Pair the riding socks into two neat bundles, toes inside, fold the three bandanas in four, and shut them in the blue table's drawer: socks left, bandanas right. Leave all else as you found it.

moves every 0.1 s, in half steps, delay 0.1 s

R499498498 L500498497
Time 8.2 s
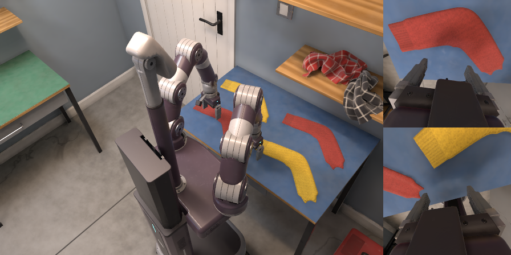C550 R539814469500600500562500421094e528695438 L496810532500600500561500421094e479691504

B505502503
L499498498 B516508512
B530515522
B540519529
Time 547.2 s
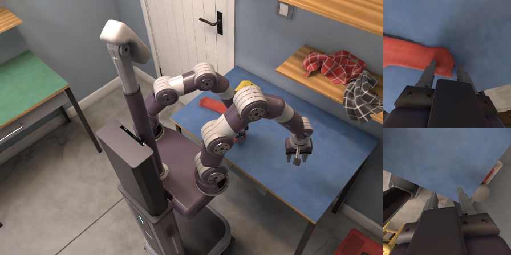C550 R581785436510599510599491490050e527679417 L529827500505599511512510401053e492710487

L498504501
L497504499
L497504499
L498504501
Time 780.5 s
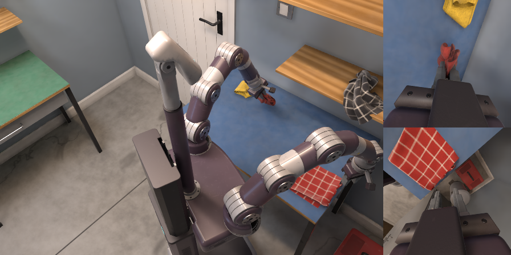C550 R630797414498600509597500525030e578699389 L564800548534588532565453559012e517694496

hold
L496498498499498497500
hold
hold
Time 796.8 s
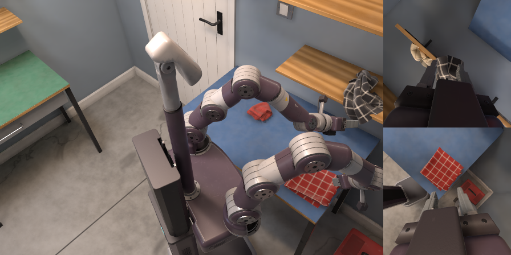C550 R614772401500588547599492515050e559679370 L630748452586541530451554568050e527681444

L507500504501500498497
L507500504
L507500504500500500503
L507500504
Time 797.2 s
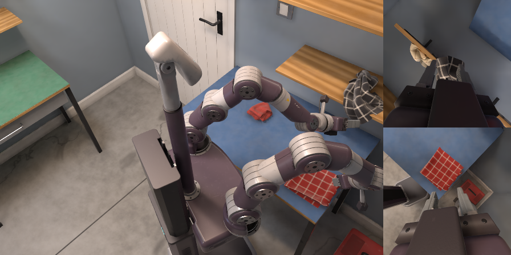C550 R614772401500588547599492514050e559679370 L632748453586540530451554569052e528682444

L507502504
L507502504
L507502504
L507502504
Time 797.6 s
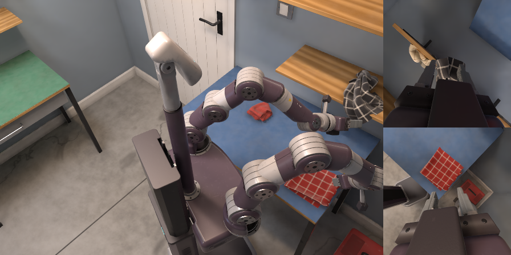C550 R614772401500588547599492514050e559679370 L635749453586541530451554569055e530684444

L506502505500502500503
L508500506
L509500505
L508502502
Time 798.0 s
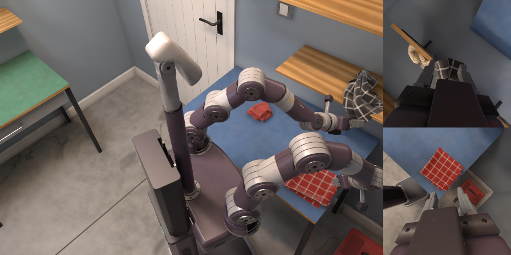C550 R614772401500588547599492514050e559679370 L636750454586541529451554569058e531685445

L505502503
L507502504
L507502504
L507502504
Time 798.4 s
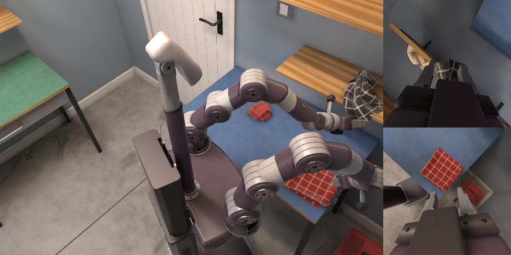C550 R614772401500588547599492514050e559679370 L639751455586541529451553569058e534687445

L507500504
L506502505
L506502505
L507502504
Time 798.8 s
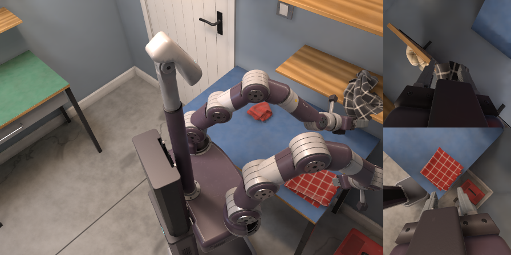C550 R614772401500588547599492514050e559679370 L641752455586541529451553569058e535688445

L507500504
L506502505
L506502505
L505502503
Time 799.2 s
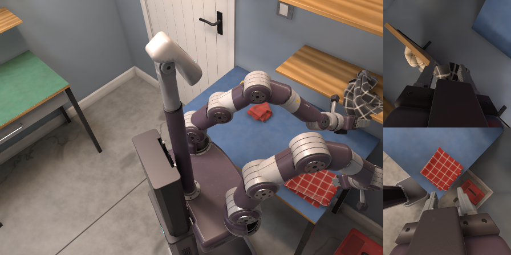C550 R614772401500588547599492514050e559679370 L643753456586541529451553569058e536689445

L502500501
hold
L497498501
hold
L497498501498500499496
L500502500
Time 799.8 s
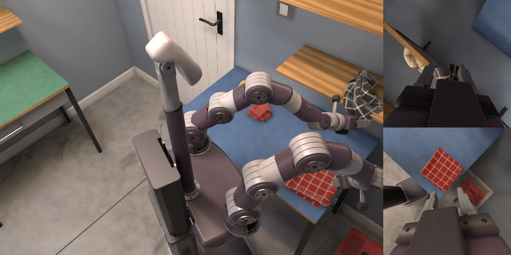C550 R614772401500588547599492515050e559679370 L644753457587541529451554569058e537690445

L503504499
L505506498
hold
hold
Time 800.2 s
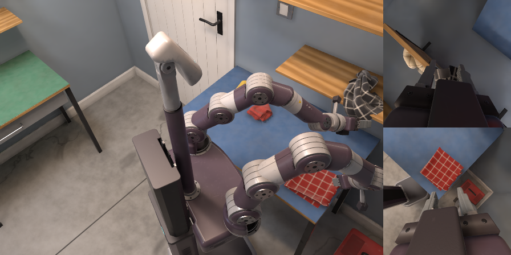C550 R614772401500588547599492514050e559679370 L646755456587541529451554569054e539692445

hold
L497498501501500498490
L497498501
L497498501500500500500
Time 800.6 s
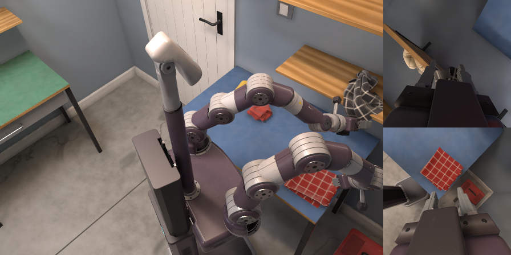C550 R614772401500588547599492515050e559679370 L646754456587540529452554569044e539692445

hold
hold
L497498501500500500486
hold
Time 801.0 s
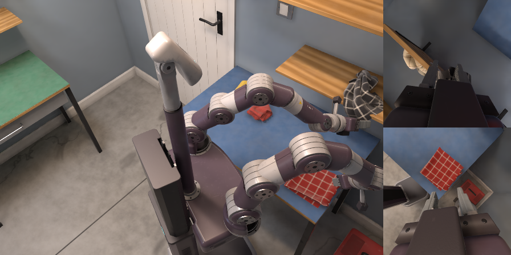C550 R614772401500588547599492515050e559679370 L646754456587540529452554569030e539692445

hold
L497498501500500500485
hold
hold
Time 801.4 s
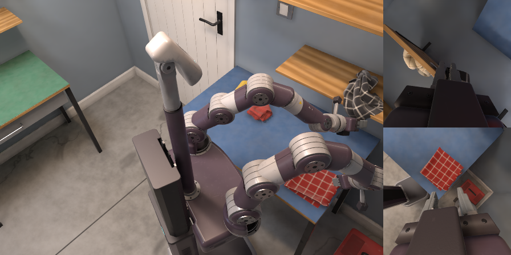C550 R614772401500588547599492515050e559679370 L646754456587540529452554569015e539692445

L495496502500500500492
L495496502500500500492
L497498501
hold
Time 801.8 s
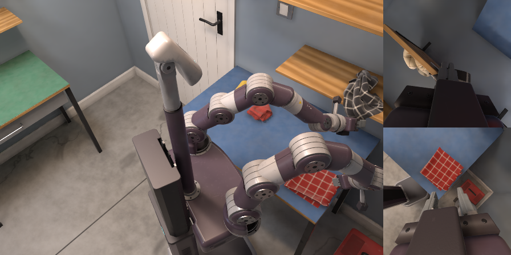C550 R614772401500588547599492515050e559679370 L645754456587541529451554569005e538692445

hold
hold
hold
hold
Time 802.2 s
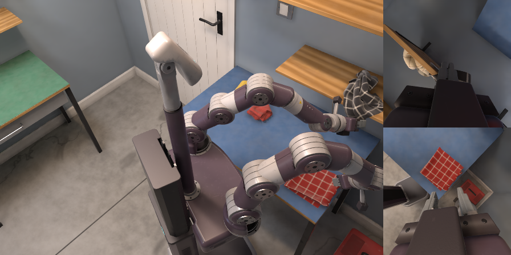C550 R614772401500588547599492515050e559679370 L646754456587541529451554569005e539692445

hold
hold
hold
hold
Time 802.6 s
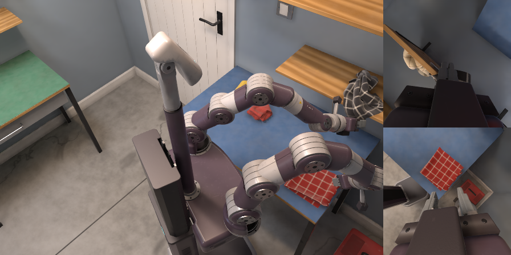C550 R614772401500588547599492515050e559679370 L646754456587541529451554569005e539692445

L497498501500500500495
hold
hold
hold
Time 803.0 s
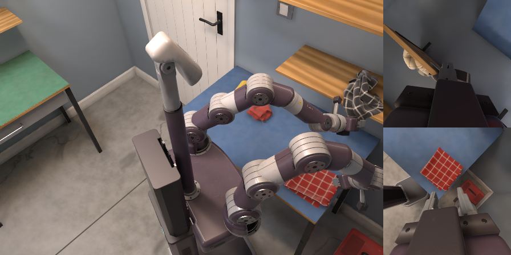C550 R614772401500588547599492515050e559679370 L646754456587541529451554569002e539692445

hold
hold
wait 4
L489490499492498498500
L479480496485494499500
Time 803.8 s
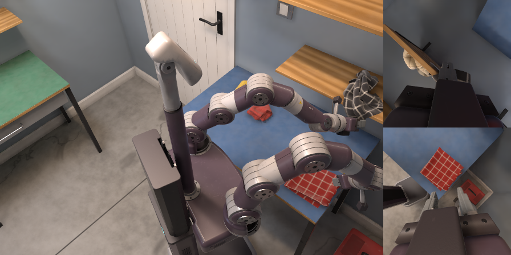C550 R614772401500588547599492515050e559679370 L645754456587541529451556567002e538691445

L471472496477492501500
L467468494470490500500
L464468495468488501500
L464468495468488501500
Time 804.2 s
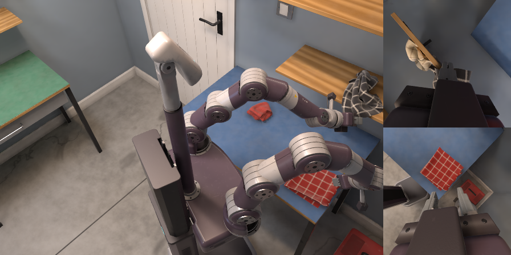C550 R614772401500588548599492515050e559679370 L639748454585546526447568551002e531684446

L464468495468488501500
L464468495468488501500
L465470498468488501500
L467470499468488501500
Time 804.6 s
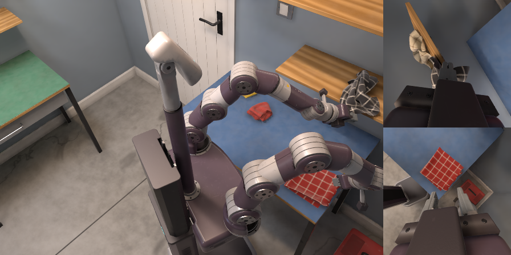C550 R614772401500588548599492515050e559679370 L632741453583552522444577529002e523678447

L469472499466490500500
L469472499466490500500
L468472501468488501500
L466472500468488501500
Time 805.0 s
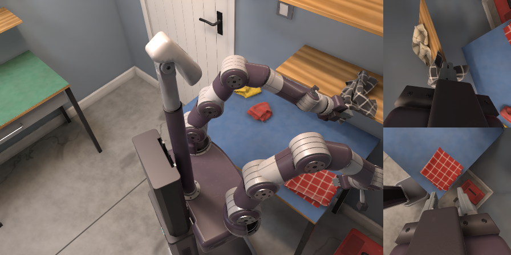C550 R614772401500588548599492515050e559679370 L625735453581557515442582504002e515673449

L467472499468488501500
L469474499468488501500
L470474502469490499500
L470474502469490499500
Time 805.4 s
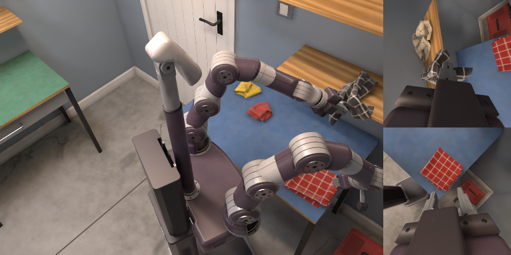C550 R614772401500588548599492515050e559679370 L619729452580559508443580480002e508670451

L470474500468488501500
L470476500468488501500
L472476501468488501500
L471476503468488501500
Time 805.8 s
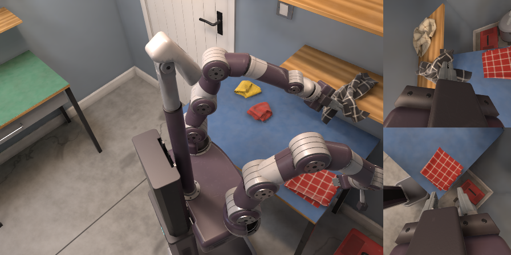C550 R614772401500588548599492515050e559679370 L613724453580560500446572457002e501667453

L471478503468488501500
L474480502466490500500
L475482505466490500500
L475482505468488501500
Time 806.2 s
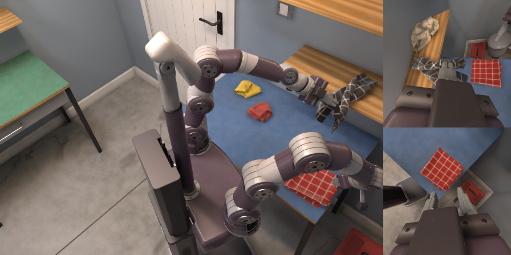C550 R614772401500588548599492515050e559679370 L608720453580559492450559436002e495666454

L476482503468488501500
L476484503469490499500
L477484506469490499500
L477484506468488501500
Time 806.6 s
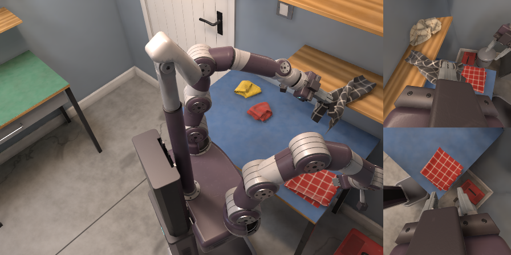C550 R614772401500588547599492515050e559679370 L603717454581556484456542420002e490665454

L477484506468488501500
L477486506468488501500
L477488506469490499500
L478488507469490499500
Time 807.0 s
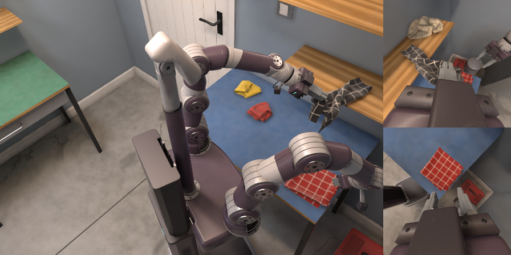C550 R614772401500588547599492515050e559679370 L598714455583552478463521409002e485664454

L480490508470490500500
L483492507475490500500
L487492504479494501500
L489494503487496500500
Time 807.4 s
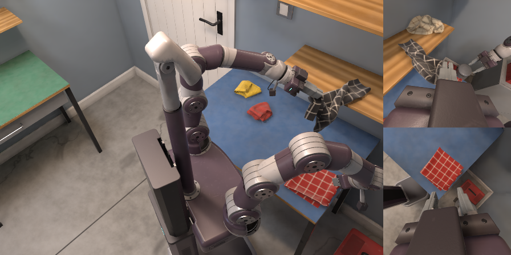C550 R614772402500588547599492515050e559679370 L595712456584547474469503405002e482664454

hold
hold
hold
hold
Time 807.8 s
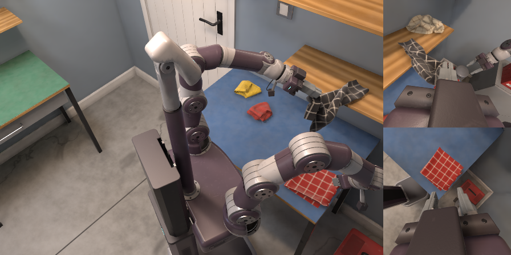C550 R614772402500588547599492515050e559679370 L594712457585546474470500404002e482664454

hold
hold
hold
hold
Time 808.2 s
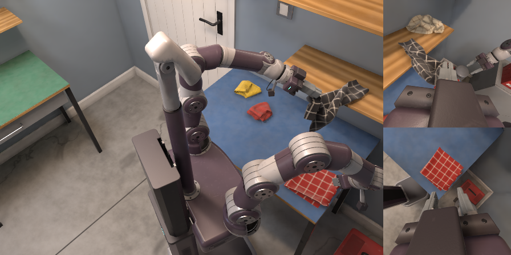C550 R614772402500588547599492515050e559679370 L594712457585546474470500405002e482664454

hold
hold
hold
hold
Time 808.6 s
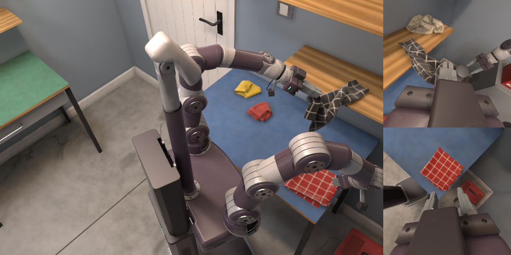C550 R614772402500588547599492515050e559679370 L594712457585546474470500405002e482664454

hold
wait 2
B499500502
B495498512
B487494528
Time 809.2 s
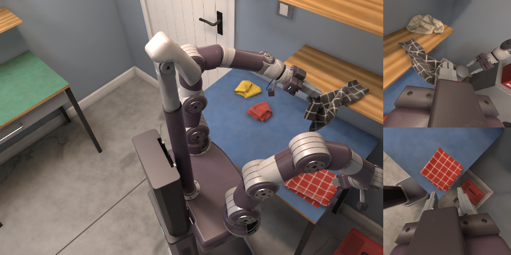C550 R614772402500588547599492515050e559679370 L594712457585547474471500404002e481664453

B479490544
R493496496 B474487556
B471486563
B470485566
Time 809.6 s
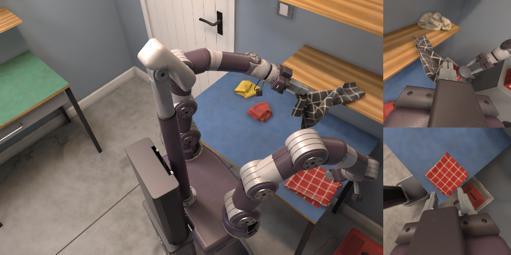C550 R606772412493588547595492529050e556679373 L578712464588546487485500401002e465664443

B472486563
B476488554
B481491541
B488495525
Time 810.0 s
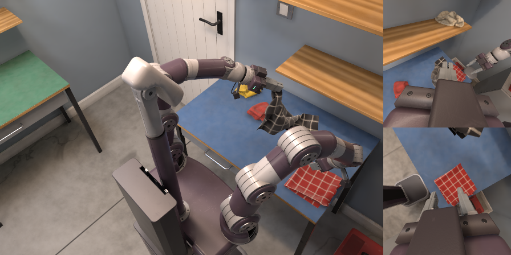C550 R595772423485588545589492545050e553679376 L559712469589546502502500400002e452664430

hold
hold
hold
hold
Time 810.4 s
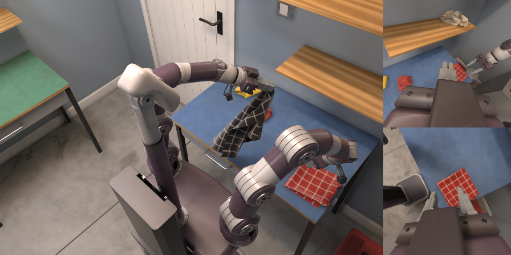C550 R593772425484588544588492548050e553679376 L556712470588547505505500400002e451664428

hold
hold
hold
hold
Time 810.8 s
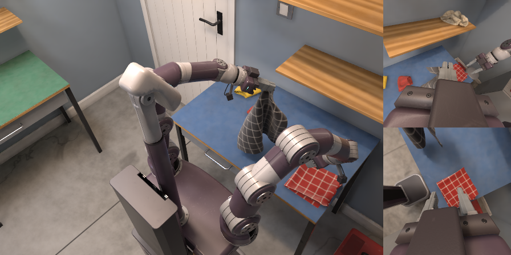C550 R593772425484588545588492548050e553679376 L556712470588546505505500400002e451664428

hold
hold
hold
hold
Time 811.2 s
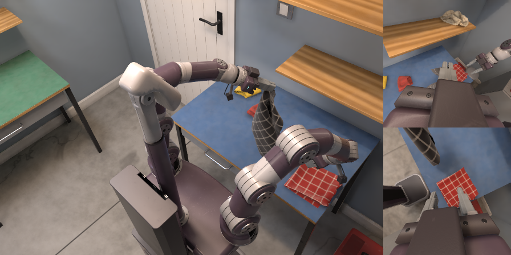C550 R593772425483588544588492548050e553679376 L556712470588546505505500400002e451664428

hold
hold
hold
hold
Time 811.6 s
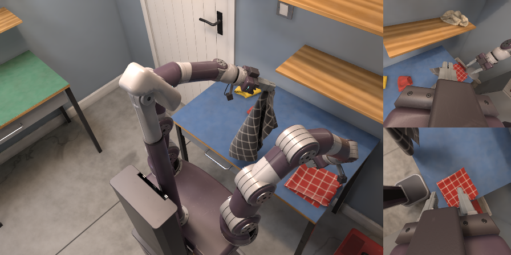C550 R593772425483588544588492548050e553679376 L556712470588546505505500400002e451664428

hold
hold
hold
hold
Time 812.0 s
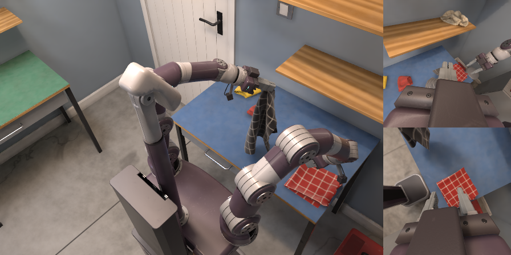C550 R593772425483588544588492548050e553679376 L556712470588546505505500400002e451664428

hold
hold
hold
hold
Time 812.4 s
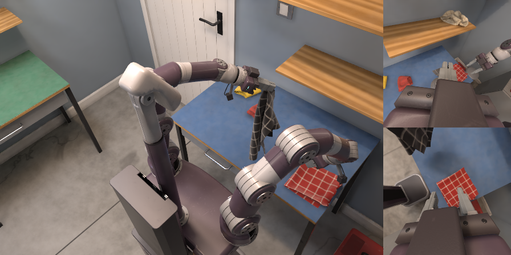C550 R593772425483588544588492548050e553679376 L556712470588546505505500400002e451664428

hold
hold
hold
hold
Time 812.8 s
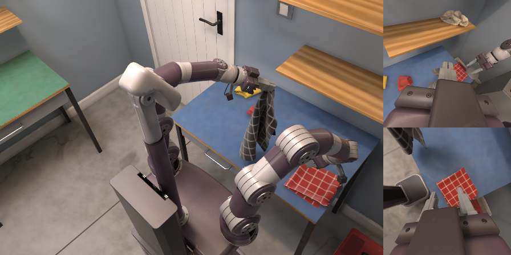C550 R593772425483588544588492548050e553679376 L556712470588546505505500400002e451664428

hold
hold
hold
hold
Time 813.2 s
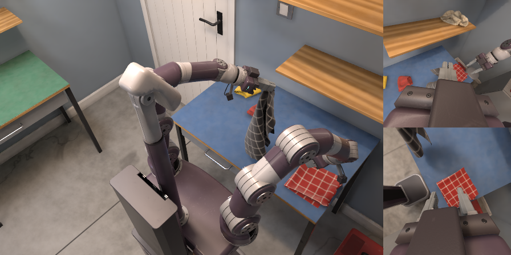C550 R593772425483588544588492548050e553679376 L556712470588546505505500400002e451664428

hold
hold
hold
hold
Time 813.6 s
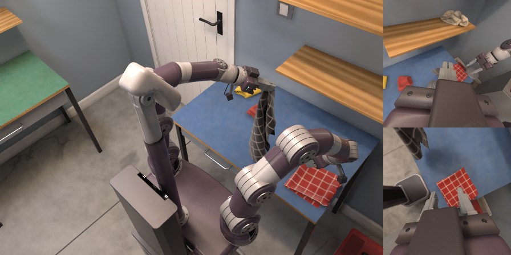C550 R593772425483588544588492548050e553679376 L556712470588546505505500400002e451664428

hold
hold
hold
hold
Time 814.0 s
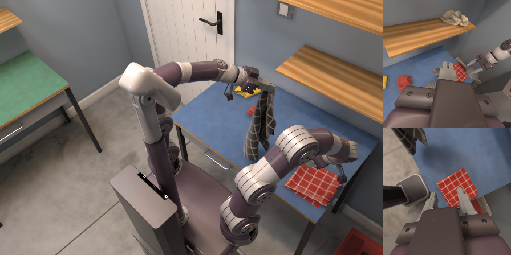C550 R593772425483588544588492548050e553679376 L556712470588546505505500400002e451664428

hold
hold
hold
hold
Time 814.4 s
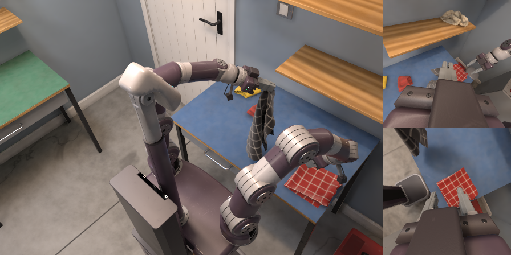C550 R593772425483588544588492548050e553679376 L556712470588546505505500400002e451664428

hold
hold
hold
hold
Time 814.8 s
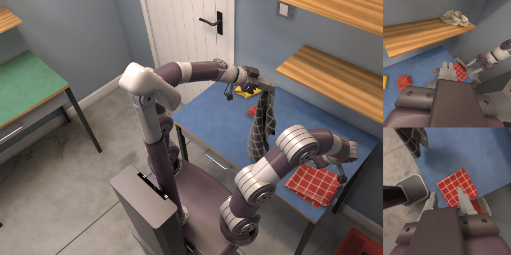C550 R593772425483588544588492548050e553679376 L556712470588546505505500400002e451664428

R502502493496502498500
R509510483490504495500
R517520471483506491500
R526528460478508485500
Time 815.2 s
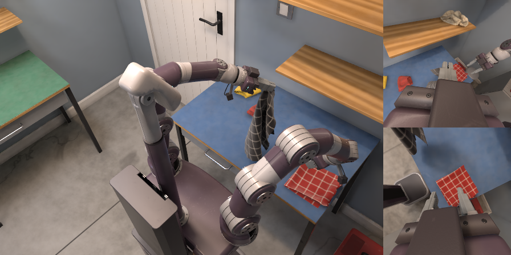C550 R595774422486590540588492546050e553679376 L556712470588546505505500400002e451664428

R538530452474510480500
R552530444472514475500
R565524444470514467500
R576516450474512459500
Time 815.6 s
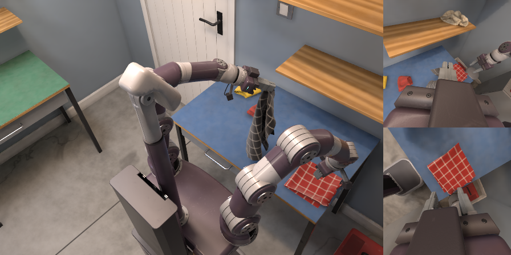C550 R605781412504597523590487541050e554680377 L556712470588546505505500400002e451664428

R584504464481508452500
R586492484488502448500e505498509 Le500500500
R579482509500496449500e508498509
R565478539514488453500e505504506
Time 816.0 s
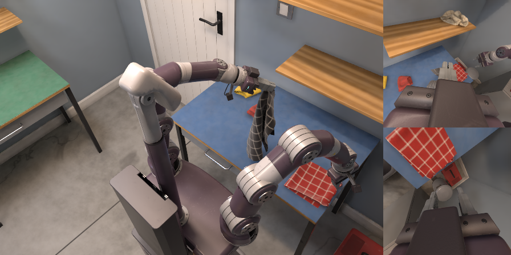C550 R623781406537592512583461540050e556680378 L556712470588546505505500400002e451664428

R544474566526478460500e505506506
R518470592537470472500e507506505
R495466610549466485500e511508503
R473460625562464503500e521512502
